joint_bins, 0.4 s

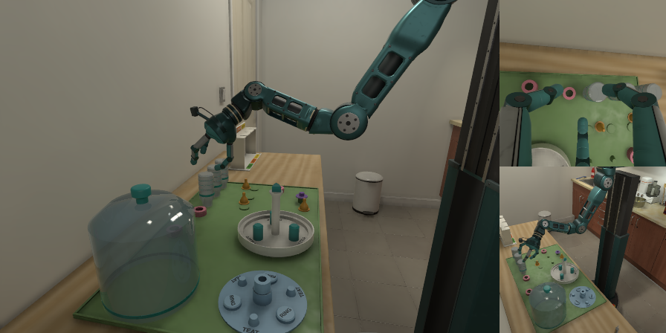R joints 11 22 89 35 -68 98, 643 -60 187, 51 -19 -84, -49 -86 -11, 70, tips 0 -43 152, 37 22 152, -37 22 152. Torso joints 841. Base. Camera 383 749 421, 14 -94 -30, -99 -15 -1

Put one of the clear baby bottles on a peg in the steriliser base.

137 138 105 129 143 118 121 128 128 128 128 128 128 128 128 128 128 128 128 128
